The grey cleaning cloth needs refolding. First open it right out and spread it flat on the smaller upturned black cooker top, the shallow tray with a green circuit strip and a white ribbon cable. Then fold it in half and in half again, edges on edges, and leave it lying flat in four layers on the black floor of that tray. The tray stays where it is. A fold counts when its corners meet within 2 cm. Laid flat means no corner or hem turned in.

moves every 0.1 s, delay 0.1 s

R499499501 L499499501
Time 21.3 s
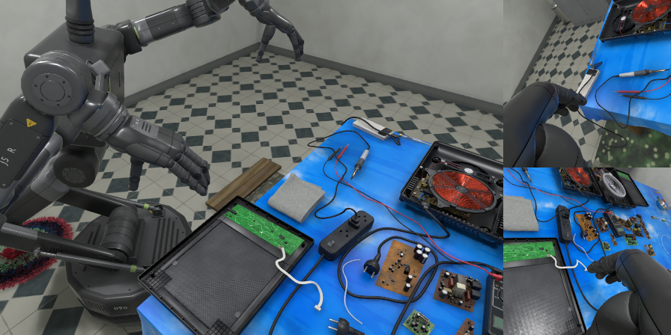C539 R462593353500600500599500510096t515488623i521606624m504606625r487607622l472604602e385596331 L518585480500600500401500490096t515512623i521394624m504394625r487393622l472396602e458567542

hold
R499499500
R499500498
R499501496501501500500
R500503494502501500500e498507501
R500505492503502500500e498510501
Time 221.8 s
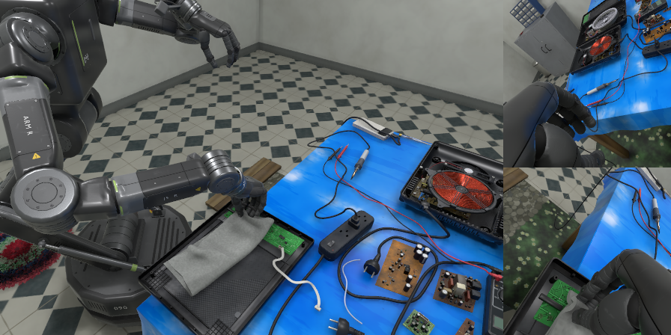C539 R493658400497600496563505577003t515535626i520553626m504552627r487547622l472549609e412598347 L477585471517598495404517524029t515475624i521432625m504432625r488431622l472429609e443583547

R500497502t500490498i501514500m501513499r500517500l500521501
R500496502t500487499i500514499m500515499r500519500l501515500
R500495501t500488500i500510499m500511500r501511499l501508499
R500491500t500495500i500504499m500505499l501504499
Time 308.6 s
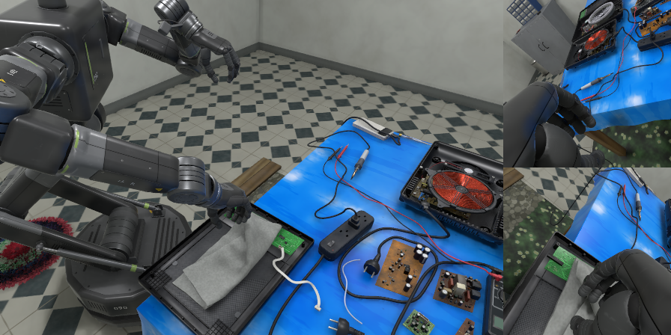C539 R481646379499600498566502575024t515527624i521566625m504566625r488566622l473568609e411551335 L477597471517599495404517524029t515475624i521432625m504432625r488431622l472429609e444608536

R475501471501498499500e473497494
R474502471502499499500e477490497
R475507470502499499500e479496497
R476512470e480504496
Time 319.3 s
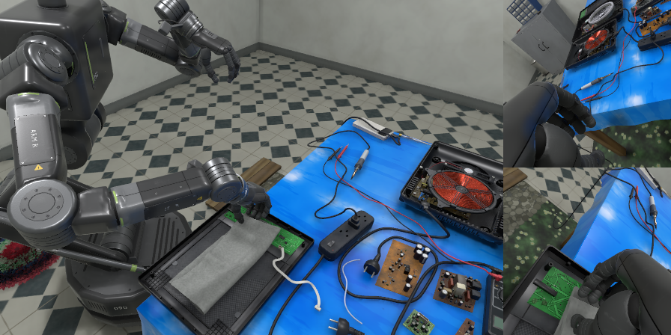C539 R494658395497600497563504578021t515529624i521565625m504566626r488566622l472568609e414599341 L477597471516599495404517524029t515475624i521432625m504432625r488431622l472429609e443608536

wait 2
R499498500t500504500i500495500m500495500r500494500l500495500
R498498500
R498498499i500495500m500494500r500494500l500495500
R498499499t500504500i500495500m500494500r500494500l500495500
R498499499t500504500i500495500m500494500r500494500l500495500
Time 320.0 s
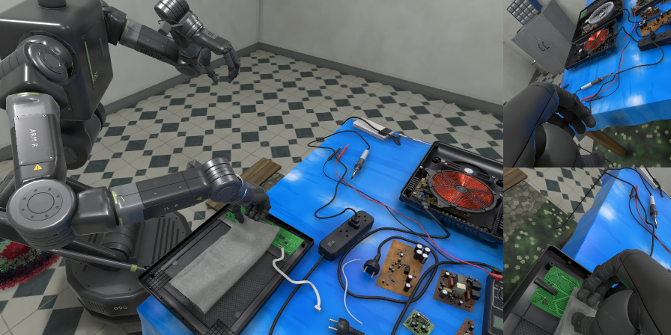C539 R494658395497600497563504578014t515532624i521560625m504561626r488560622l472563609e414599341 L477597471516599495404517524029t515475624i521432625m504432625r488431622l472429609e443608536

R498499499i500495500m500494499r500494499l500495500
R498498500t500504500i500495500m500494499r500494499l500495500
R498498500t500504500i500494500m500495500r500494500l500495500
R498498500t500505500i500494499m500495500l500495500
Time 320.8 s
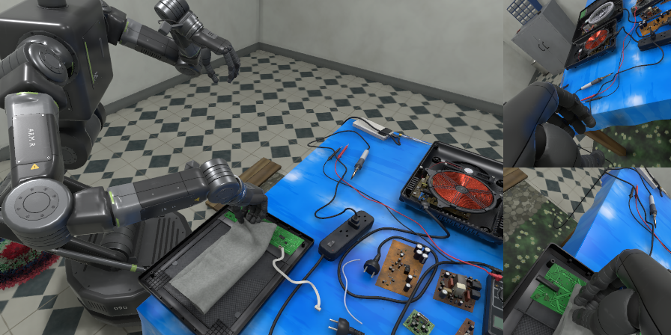C539 R493658394497600497563504578000t515536626i521552626m504550627r488548622l472551609e413598340 L477597471516599495404517524029t515475624i521432625m504432625r488431622l472429609e443608536

R499491500t502522492i498487495m501493496
R500486502
R501483503t502522492
R501486503
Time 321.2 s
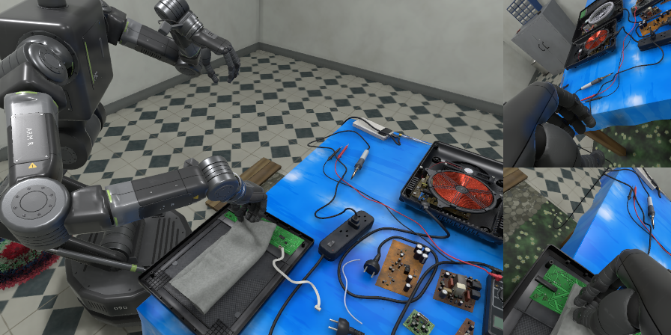C539 R493655394497600497563504578000t515537625i521551626m504550626r488547622l473549609e413597340 L477597471516599495404517524029t515475624i521432625m504432625r488431622l472429609e443608536

hold
hold
hold
R505496498499501500500
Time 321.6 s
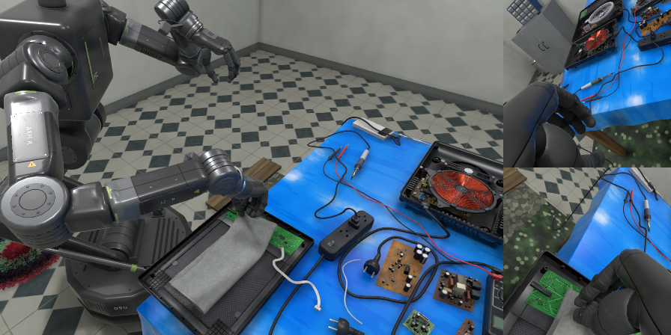C539 R494652394497600497563504578000t515537625i520551626m504550626r488547622l473549609e413596340 L477597471516599495404517524029t515475624i521432625m504432625r488431622l472429609e443608536

R511494496498501501500
R513495498
R509498502498500502500
R503503507498500501500
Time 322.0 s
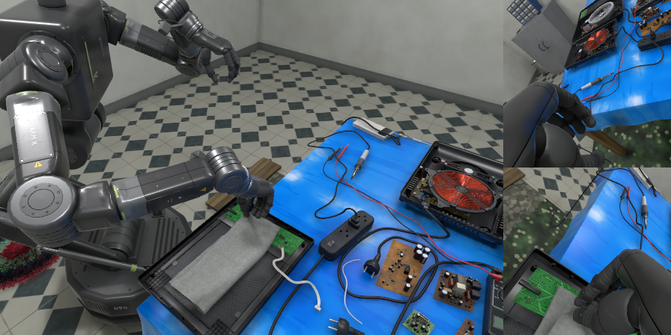C539 R497651393496600496563506577000t515537625i520551626m504550626r488547622l473549609e416597341 L477597471516599495404517524029t515475624i521432625m504432625r488431622l472429609e443608536

R499506510498500501500
R497509511
R497508511
R498509508
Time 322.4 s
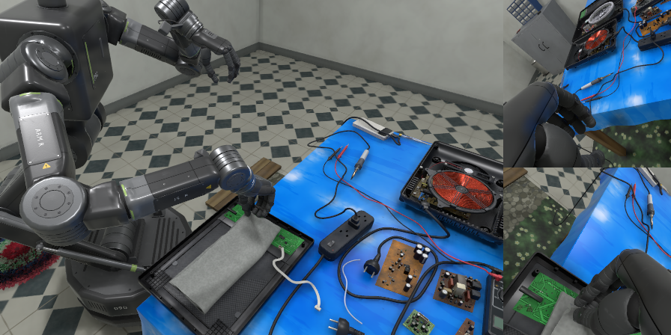C539 R497654396495600494563508577000t515537625i520551626m504550626r488547622l473549609e418599343 L477597471516599495404517524029t515475624i521432625m504432625r488431622l472429609e443608536

R498508507
R498506504
hold
R499499501
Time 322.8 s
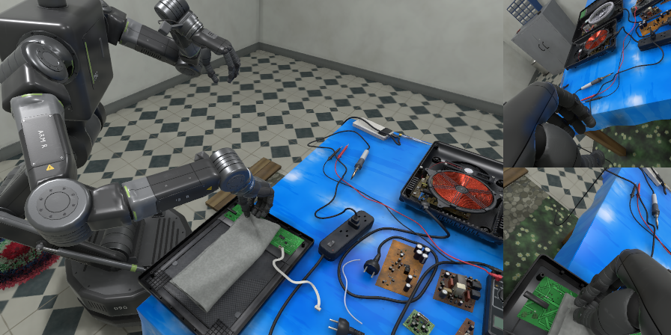C539 R497657398495600494563508577000t515537625i520551626m504550626r488547622l473549609e418601344 L477597471516599495404517524029t515475624i521432625m504432625r488431622l472429609e443608536

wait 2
R500489501499500500500
R501482501
R501486501
R501498503
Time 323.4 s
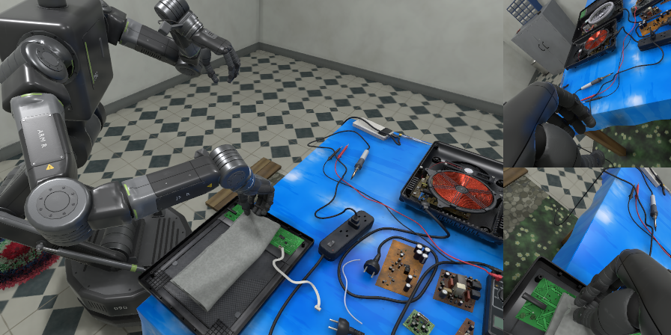C539 R497654398495600493563509577000t515537625i520551626m504550626r488547622l473549609e419600344 L477597471516599495404517524029t515475624i521432625m504432625r488431622l472429609e443608536

R500507505
R500510506
R500507504
hold
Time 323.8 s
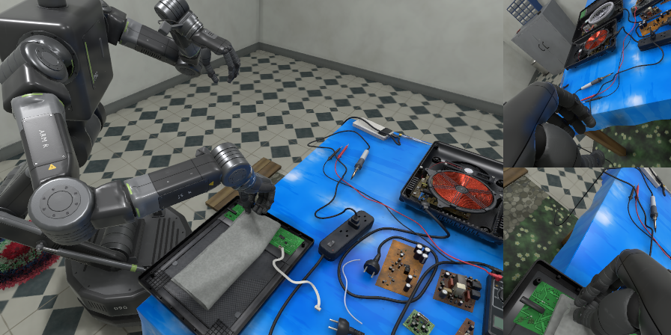C539 R498655400495600493563509577000t515537625i520551626m504550626r488547622l473549609e420601345 L477597471516599495404517524029t515475624i521432625m504432625r488431622l472429609e443608536

hold
hold
R499498501t502519493i500490496m500495497r500502500l499502500
R499497501t501506497i501502500m500506499r499511501l498509501
R499496501t500491499i500514501m500514500r499523502l498517501
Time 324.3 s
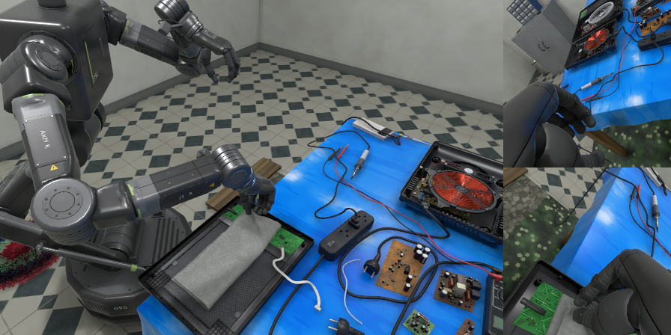C539 R498656400495600493563509577000t515537625i521552626m504550626r488548622l472550609e420602346 L477597471516599495404517524029t515475624i521432625m504432625r488431622l472429609e443608536

R500496501501500500500t500485499i499518500m500516500r500517500l500521500
R499495501t500483500i499517500m500513500r501509499l501514499
R499492500t500491500i500509499m500509500r501506498l501508499
R496484497l501504500
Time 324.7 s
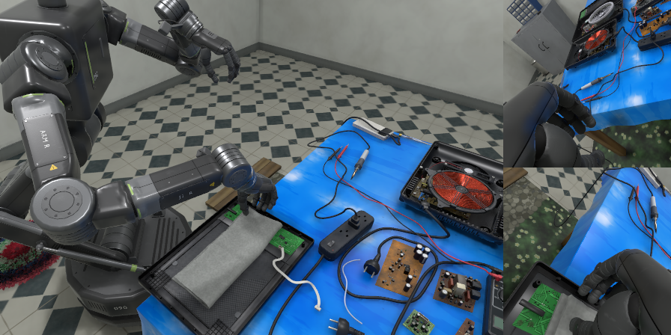C539 R498655400495600494563508577030t515523624i521570626m504567626r487567622l472571609e420602345 L477597471516599495404517524029t515475624i521432625m504432625r488431622l472429609e443608536

R493477490r500504500l501502500
R487474480501500499500t500501500
R481478470502500498500
R474487459502500498500
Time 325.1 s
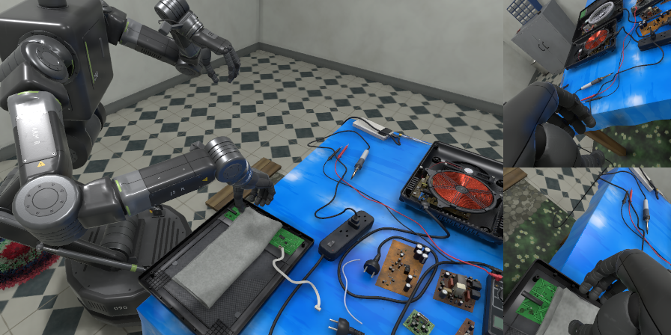C539 R495648395496600494563507577034t515523624i521571626m504571626r488572622l473573609e417597342 L477597471516599495404517524029t515475624i521432625m504432625r488431622l472429609e443608536

R470495451502500499500
R467500447502500499500
R467501447502500499500
R467502448502500498500m500500499
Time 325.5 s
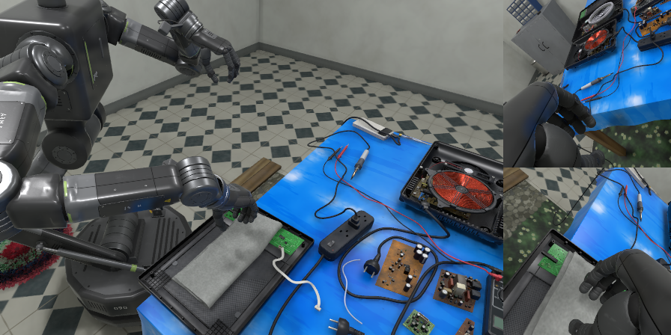C539 R484646377498600497563504577033t515523624i521571626m504571626r488572622l473573609e403582333 L477597471516599495404517524029t515475624i521432625m504432625r488431622l472429609e443608536

R469502449502500498500
R472507454502500498500
R476513461
R480521470502500499500
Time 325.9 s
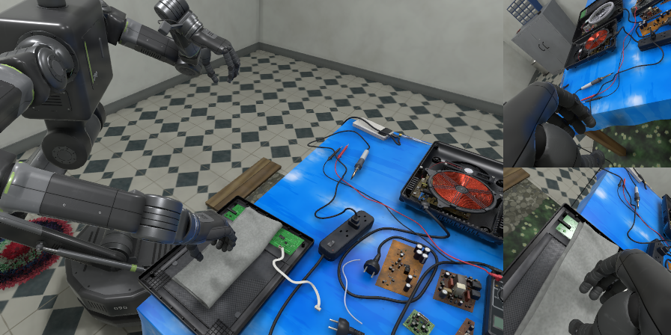C539 R473648358500600500563500577033t515523624i521571626m504571625r488572622l473573609e395559330 L477597471517599495404517523029t515475624i521432625m504432625r488431622l472429609e443608536

R484524477
R490518488
R495508495
hold
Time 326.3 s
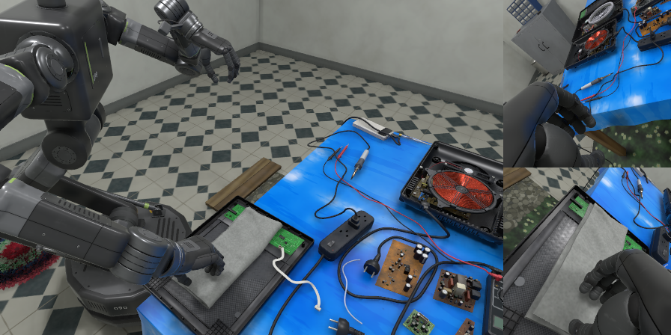C539 R468656350501600502563498577033t515523624i521571626m504571625r488572622l473573609e394560330 L477597471516599495404517524029t515475624i521432625m504432625r488431622l472429609e443608536

hold
hold
R501503502
R501508502
R501510502
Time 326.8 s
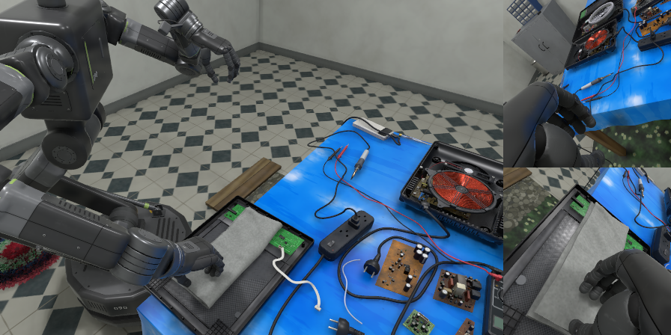C539 R468657350501600501563498577033t515523624i521571626m504571625r488572622l473573609e394560330 L477597471517598495404517524029t515475624i521432625m504432625r488431622l472429609e443608536

R501508501
R500505501
R500503501
hold
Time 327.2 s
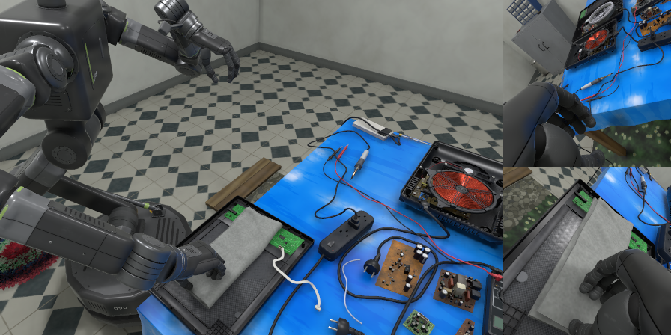C539 R468660350501600501563499578033t515523624i521571626m504571625r488572622l473573609e395563330 L477597471517599495404517524029t515475624i521432625m504432625r488431622l472429609e443608536

R500500501
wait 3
R499500501t500502500i500497500m500498500r500497500l500498500
R499501501500500499500t500505500i500494500m500496500r500495500l500495500
Rr500495500
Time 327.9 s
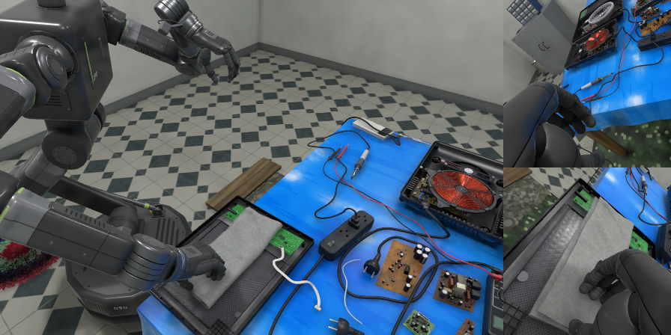C539 R468661351501600501563498578031t515524624i521570626m504570625r488570622l473572609e395564330 L477597471517599495404517524029t515475624i521432625m504432625r488431622l472429609e443608536

Rt500504500i500494500m500496501r500495500l500495500
Rt500504500i500494500m500496501r500495500l500495500
Rt500504500i500494500m500496500r500495500l500495500
Rt500504500i500493500m500494500r500495500l500495500
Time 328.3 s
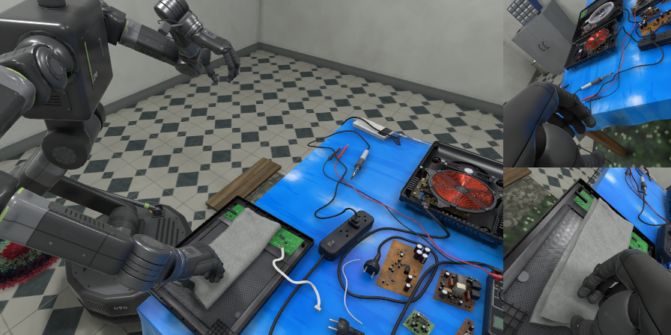C539 R468661351502600501563498577020t515529624i521563626m504564626r488564622l472565609e395564330 L477597471517599495404517524029t515475624i521432625m504432625r488431622l472429609e443608536

Rt500504500i500493500m500495500r500495500l500495500
Rt500505500i500493499m500495500r500495500l500495500
Rt500505500i500492499m500495500r500495500l500495500
Rt500506500i500492499m500495500r500494500l500495500
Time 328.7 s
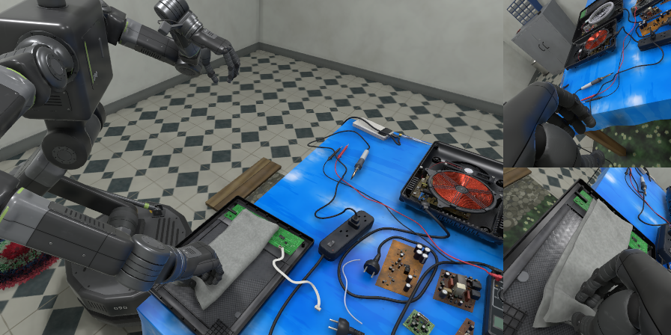C539 R468661351502600502563498577010t515532625i521556626m504558625r488557622l472559609e395564330 L477597471517599495404517524029t515475624i521432625m504432625r488431622l472429609e443608536

Rt500507500m500495500r500494500l500494500
Rt500508499i500492498m500494500r500494500l500494500
R500500500t500503499i500496499m500494500r500494500l500494500
R500500500500499501500m500493499
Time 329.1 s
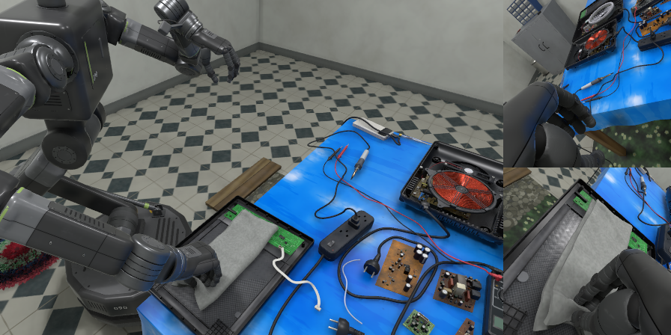C539 R468661351502600501563498577005t515533626i522553626m504554626r487550622l472552610e395564330 L477597471517598495404517524029t515475624i521432625m504432625r488431622l472429609e443608536

R500499500t500509498i499495499m500497499
R499496500t501517496i499492498m500497498
R499492500t501523493i498489496m501496497
R498486499t501525491i498487495m501494496
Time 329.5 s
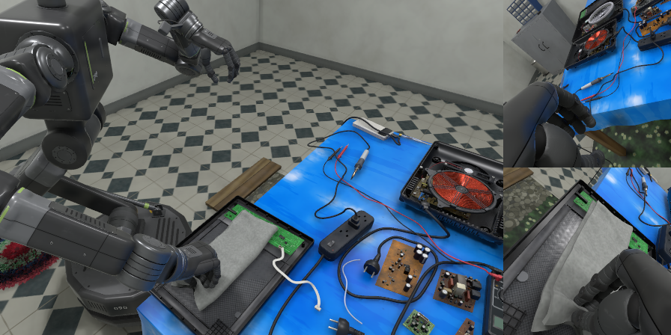C539 R468660350501600502563498578003t516534626i522552626m504552626r487547622l472549609e395564330 L477597471517599495404517524029t515475624i521432625m504432625r488431622l472429609e443608536

R498479499
R498481499t502523492
R499489500
hold
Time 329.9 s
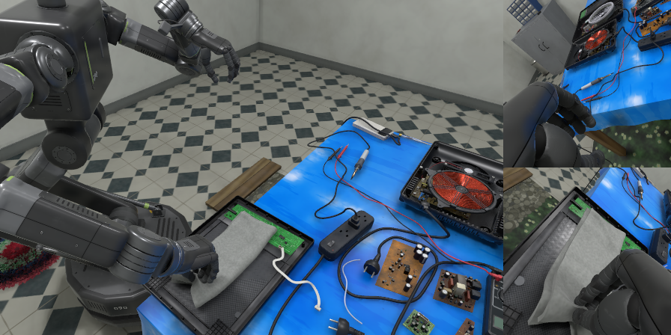C539 R468654350501600501563498578001t515536625i521552626m504552626r487547622l472549609e394559330 L477596471517598495404517524029t515475624i521432625m504432625r488431622l472429609e443608536

hold
hold
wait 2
R497490497499501500500
R494481494
